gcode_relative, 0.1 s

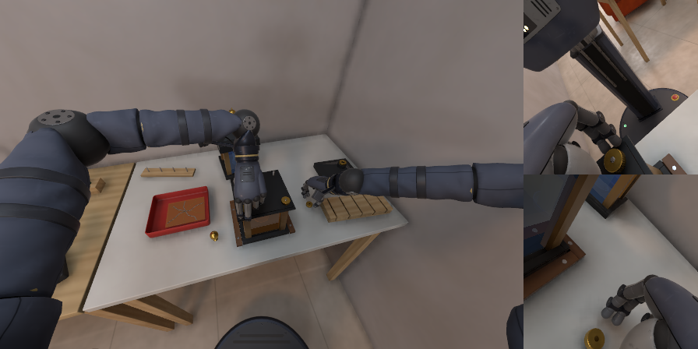R 548 -189 40, 0 0 -100, 89 45 0, 37, tips 15 21 124, 24 73 126, 6 73 125, -10 40 66, -22 39 60. L 415 47 177, 0 1 -100, 99 10 0, 32, tips 14 -22 124, 24 -70 126, 7 -69 126, -10 -41 60, -21 -40 54. Base. Head 0 45. Camera 132 0 590, 71 0 -71, 0 -100 0

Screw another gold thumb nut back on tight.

T1 G91 G1 X0.0 Y0.0 Z0.0 A0.0 B0.0 C0.0 S37.1
T2 G91 G1 X0.1 Y-0.4 Z-0.6 A0.1 B-0.4 C11.6 S30.5
T2 M100 (middle) 0.0 -1.1 0.0
